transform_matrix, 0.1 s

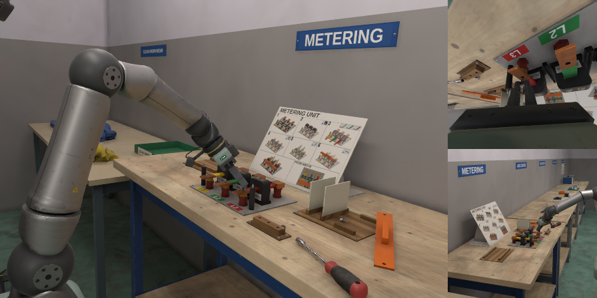R 589 70 77, 53 -35 -77, 49 87 -6, 9. Base. Camera -48 -696 385, 58 79 -21, 81 -58 4
matrix: -0.694 0.489 0.528 0.589 0.344 0.870 -0.354 0.070 -0.633 -0.064 -0.772 0.077; gripper: 0.009
base: 0.000 0.000 0.000

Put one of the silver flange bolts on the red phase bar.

matrix: -0.700 0.487 0.522 0.590 0.346 0.871 -0.349 0.070 -0.625 -0.063 -0.778 0.069; gripper: 0.000
